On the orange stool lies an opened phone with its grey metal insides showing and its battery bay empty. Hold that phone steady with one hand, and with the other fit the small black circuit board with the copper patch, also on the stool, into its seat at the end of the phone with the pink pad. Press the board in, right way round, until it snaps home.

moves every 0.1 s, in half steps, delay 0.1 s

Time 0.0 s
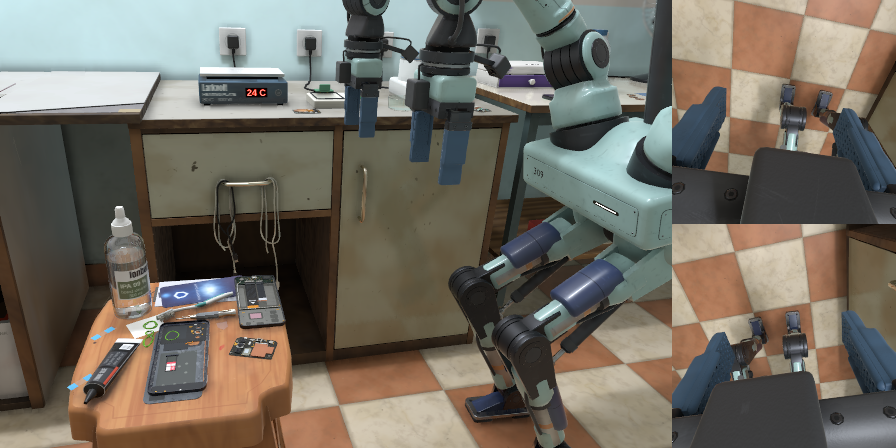C524 R512560490500600500476500597094e571471525 L536557419500600500476500597094e604467420

hold
R500504500 L500504500
R500514500e500514500 L500514500e500514500
R500530500e499530502 L500530500e500530500
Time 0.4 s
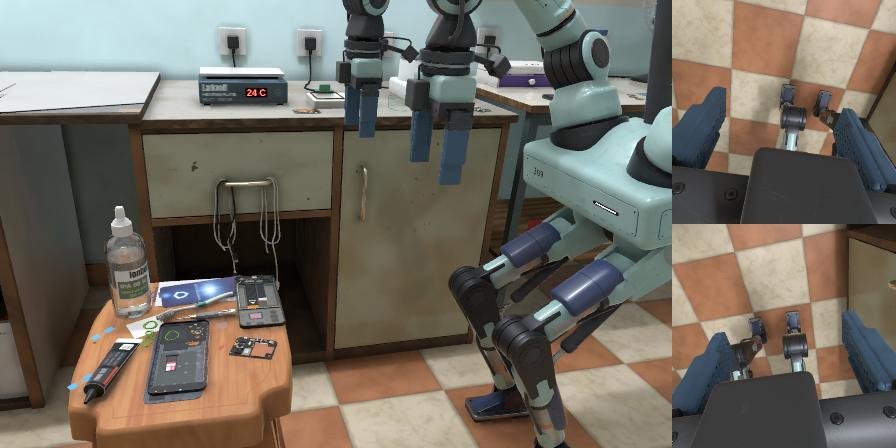C524 R512560490500600500476500597094e571471525 L536557419500600500476500597094e604467420

R500548500e497548501 L500548500e498546499
R500562500e495556501 L500562500e496556500
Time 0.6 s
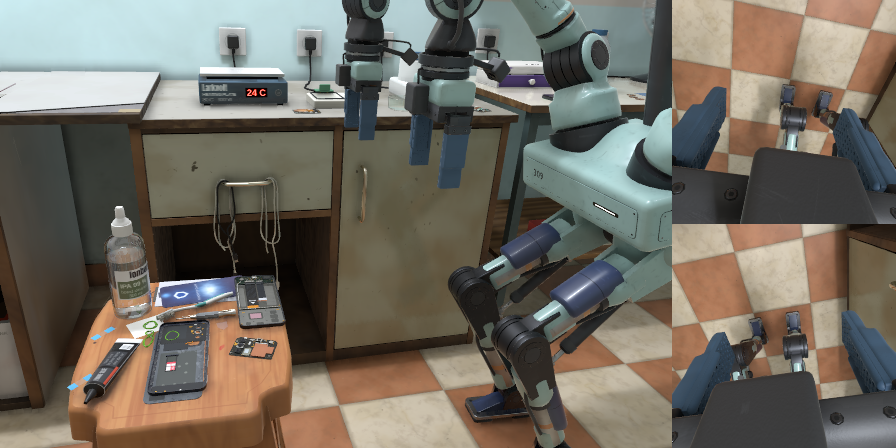C524 R512562490500600500476500597094e571473525 L536559419500600500476500597094e604469420

R500568500e493560500 L500568500e494560499
R500566500e495560501 L498566499e496560500
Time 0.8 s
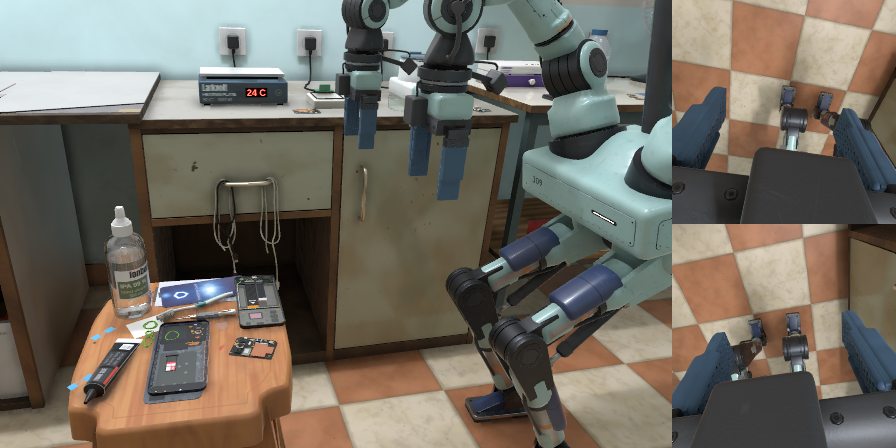C524 R512566490500600500476500597094e571477525 L536564419500600500476500597094e603473420

R500560500e496560502 L498560499e498558499
R500556500e496558502 L500556500e499558497
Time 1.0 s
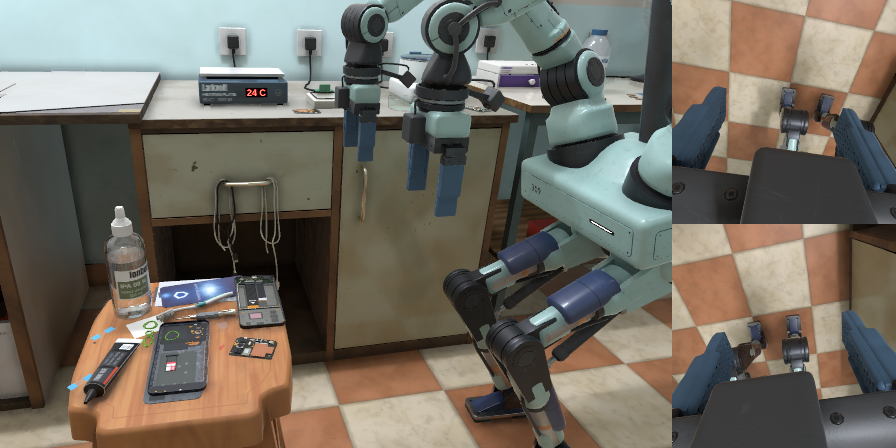C524 R512572490500600500476500597094e570482526 L536570419500600500476500597094e603478420

R498554499e496558502 L500554500e500558496
R498556499e496558502 L500556500e499558497
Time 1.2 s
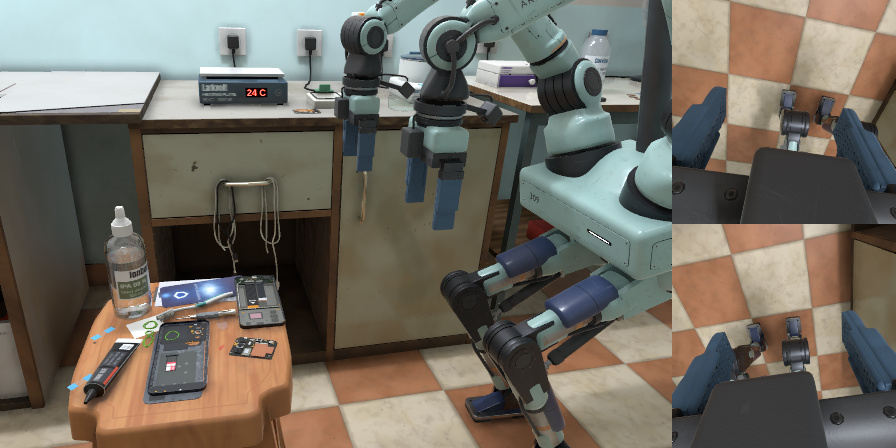C524 R512577490500600500476500597094e570487526 L535574419500600500476500597094e603483420

R498556499e495558504 L498558499e498558496
R500552500e497554505 L500552500e499556497
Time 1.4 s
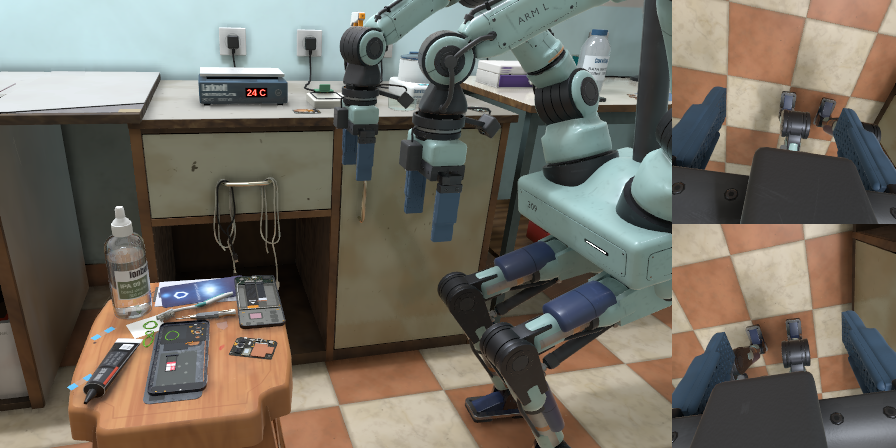C524 R512581490500600500476500597094e570492526 L535579419500600500476500597094e603487419

R500552500e497552505 L500552500e500554496
R500552500e497550505 L502550501e500552496
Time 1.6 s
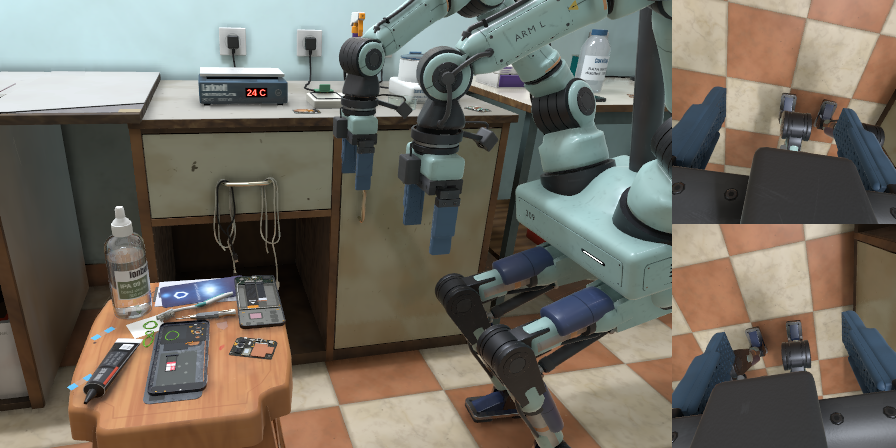C524 R512586490500600500476500597094e569496527 L535583419500600500476500597094e603492419

R502548501e497548505 L502548501e500548496
R502536501e499540506 L500536500e502542497
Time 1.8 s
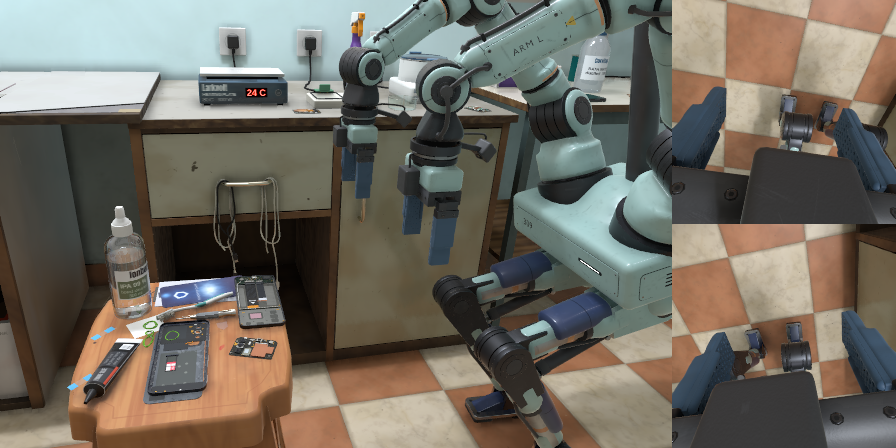C524 R512590490500600500476500597094e569500527 L536588419500600500476500597094e603496419

R502522501 L500522500
hold
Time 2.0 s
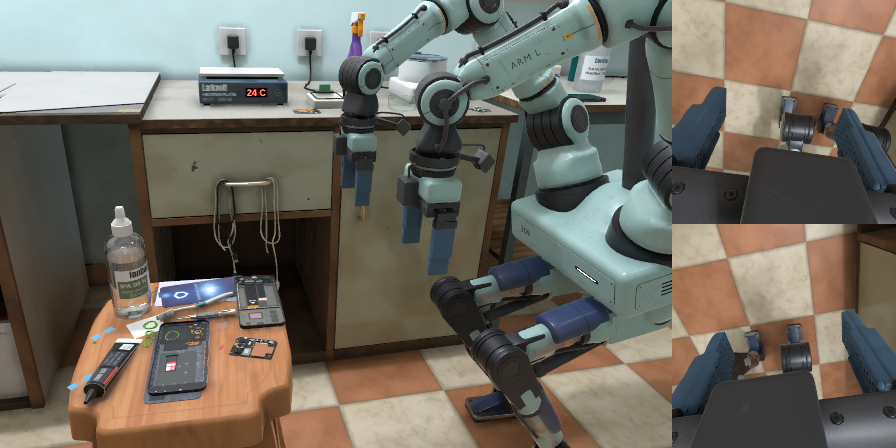C524 R512594490500600500476500597094e569504527 L536591419500600500476500597094e603500418

R500504500
hold
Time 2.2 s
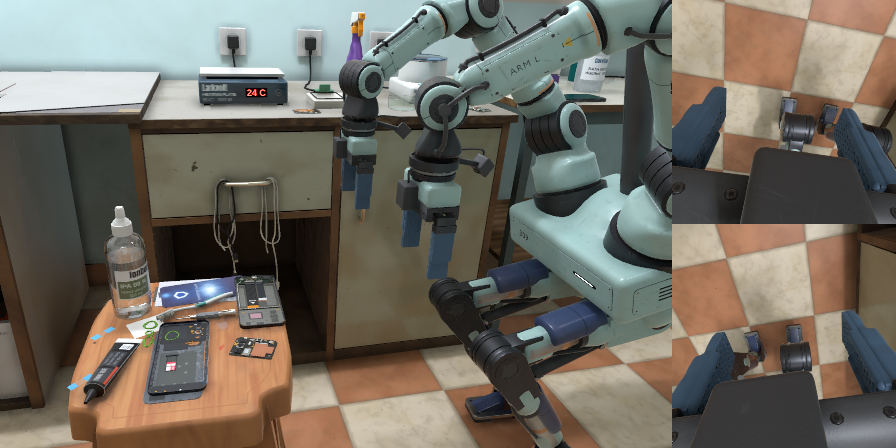C524 R512595490500600500476500597094e569505528 L536592419500600500476500597094e604501418

hold
R482510483499494506460 L474510497499504506461
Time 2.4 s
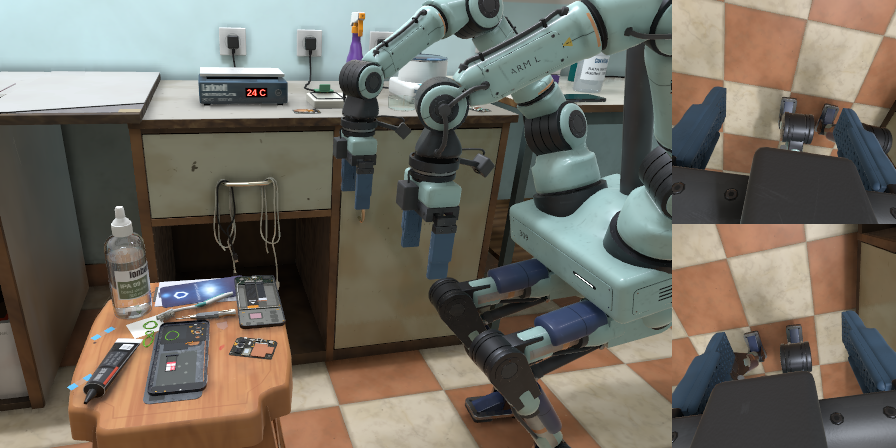C524 R512595490500600500476500597094e569505528 L536592419500600500476500597094e604501418

R462516462496486514460 L447520492496510514500
R442524441494478522460 L416530486496514523500
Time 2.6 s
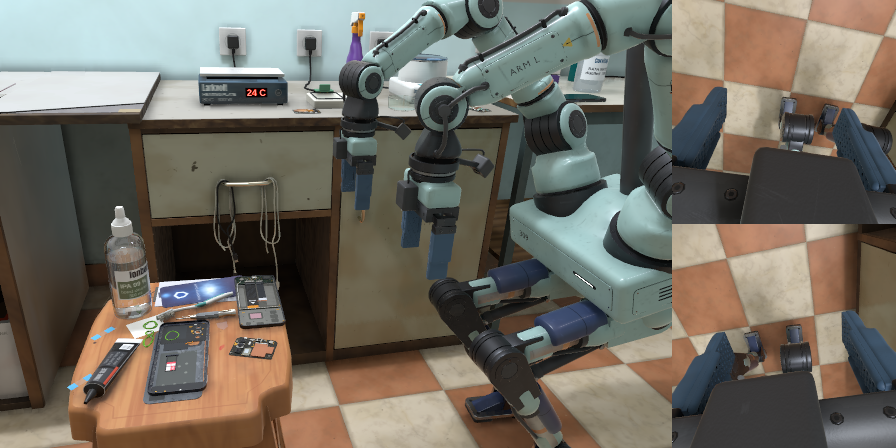C524 R512595490500600500476500597094e569506528 L535592419500600500476500597093e603502418

R426530428491472527460 L395536481495518529500
R415536419489470531467 L380542480494520534500
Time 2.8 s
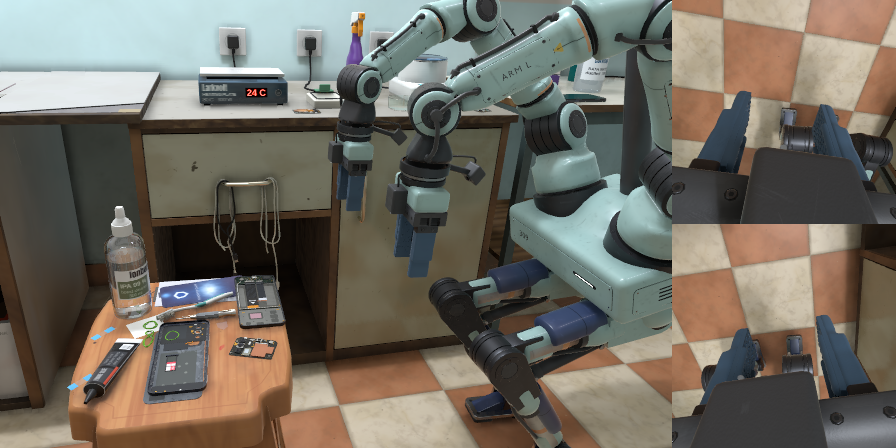C524 R508597485494600498470500596046e567507525 L529595418494600499480500598055e600504418

R407540412488466532500 L368546477494524538500
R401544406486464533500 L361552478496524539500
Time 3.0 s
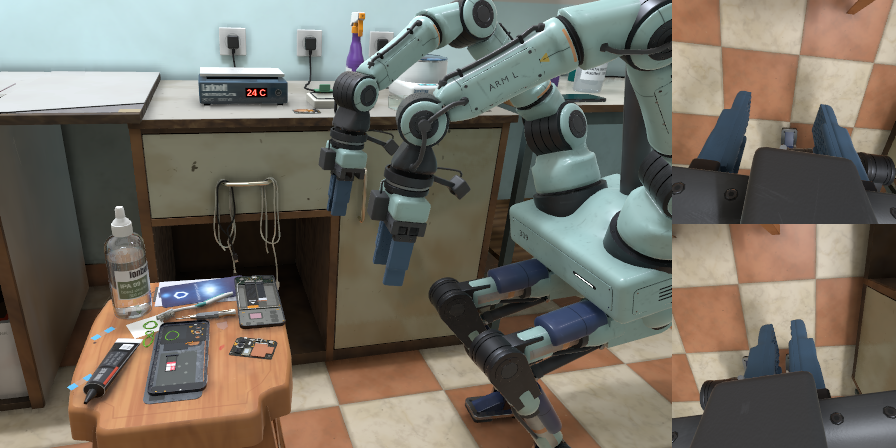C524 R501600479486599495463500593013e565511522 L520598417485599498486500599055e596507418

R399546403483464534500 L357554476498524540500
R398548405481464533500 L357556476499524541500
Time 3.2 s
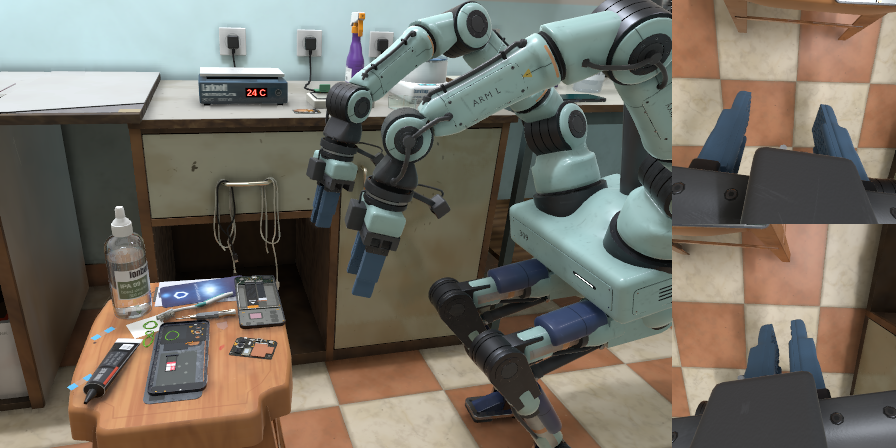C524 R493603471479597490454499589013e561516518 L509602415475597498492500600055e591512418

R399550407479466532500 L360558475500524539500
R403550416481470528500 L368558477501522535500
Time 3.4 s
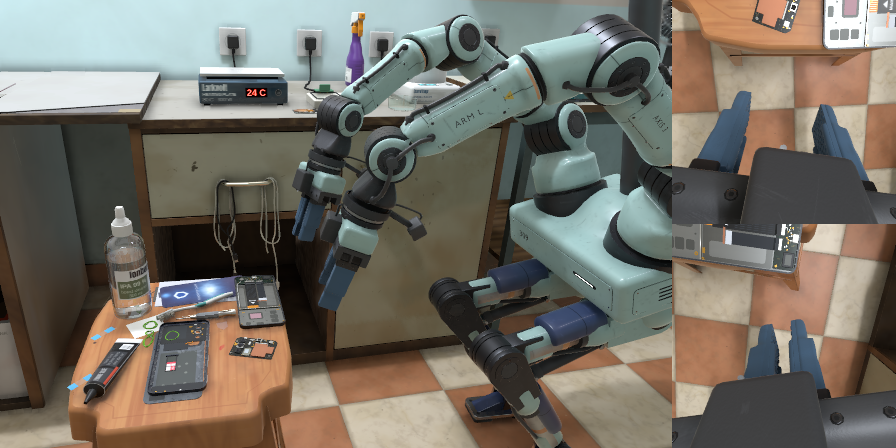C524 R485607464471594482445499583013e558522515 L497606413465593500499500600055e586519417

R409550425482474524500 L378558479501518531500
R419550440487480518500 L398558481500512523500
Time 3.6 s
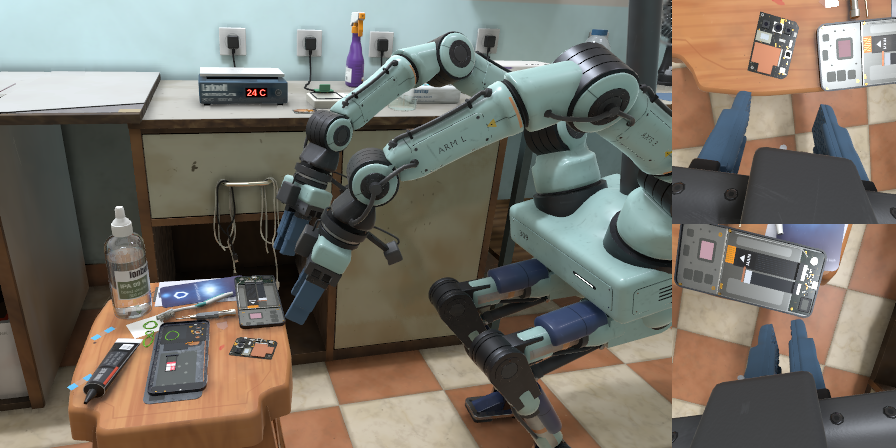C524 R477611456466591475438498578013e554530512 L486611411455589503506500600055e581528415

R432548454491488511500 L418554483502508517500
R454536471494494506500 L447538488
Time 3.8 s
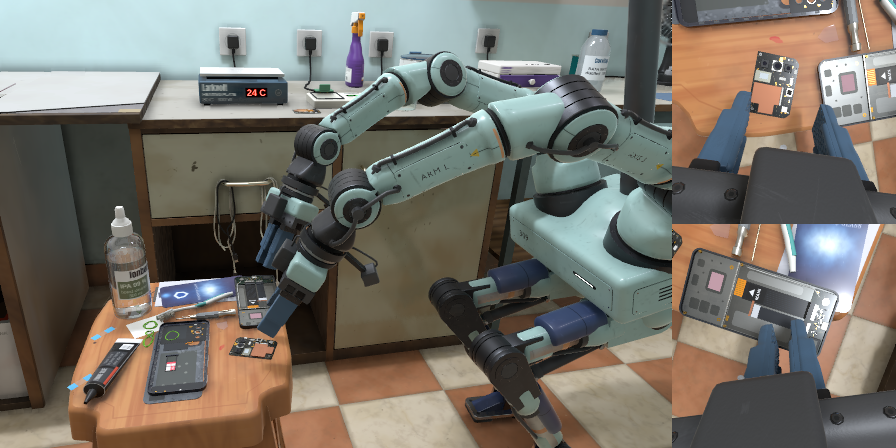C524 R470615451463587469433498574013e551540509 L477616410449586505510500599055e576538414

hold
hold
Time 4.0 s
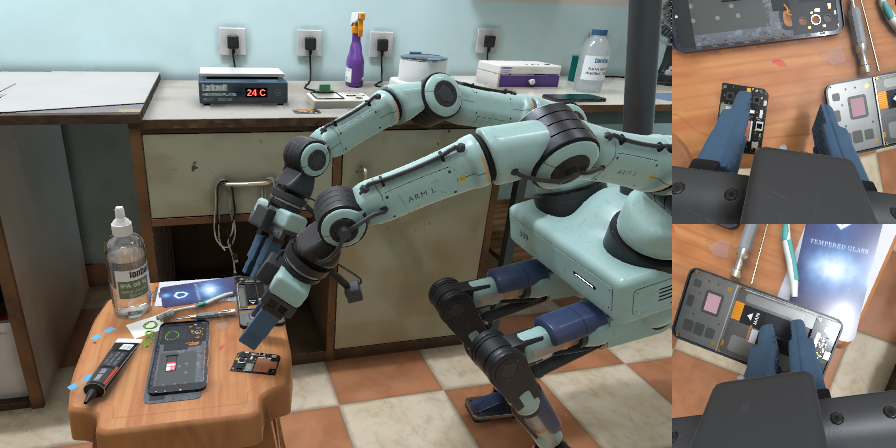C524 R466619448462586466431498572013e549549506 L472620408447584507512500599055e573546415

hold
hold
